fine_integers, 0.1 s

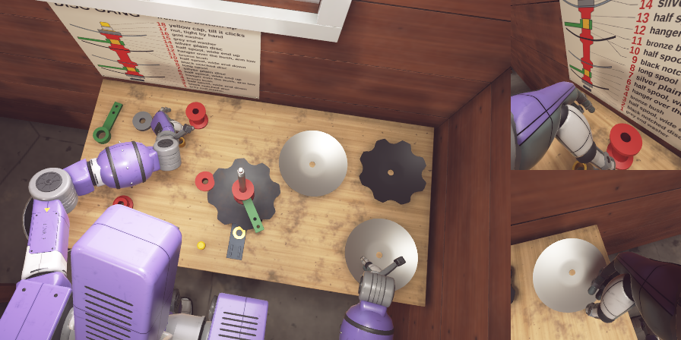R 315 -502 165, 57 26 -78, -51 -63 -59, 13, tips 15 33 124, 23 61 125, 6 61 125, -10 40 66. L 662 112 134, 50 -28 -82, -50 -87 -1, 55, tips 15 1 125, 15 -95 125, 7 -43 74, -10 -41 66. Base. Camera 219 -202 1349, 25 4 -97, 17 -99 0
31500,-50220,16480,-23825,9777,-6287,1346,1513,3254,12435,2338,6111,12541,622,6089,12509,-992,4012,6572,66179,11223,13429,27666,-7417,8660,5500,1530,97,12455,1506,-9474,12543,653,-4332,7376,-990,-4054,6592,0,0,0

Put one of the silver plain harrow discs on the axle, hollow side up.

30032,-52172,15407,-22860,11822,-6318,1411,1467,3178,12396,2336,6117,12540,620,6095,12507,-986,4007,6549,66171,11212,13415,27671,-7416,8658,5483,1533,124,12452,1511,-9492,12541,654,-4363,7345,-993,-4068,6574,19,1,2
